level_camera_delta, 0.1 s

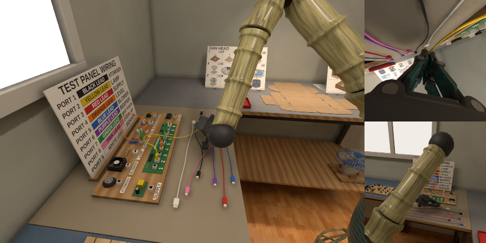R 85 417 689, -17 36 92, -83 -56 7, 2. Camera 462, 0 51 86, 100 0 0

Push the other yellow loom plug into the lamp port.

R507503500493518524498
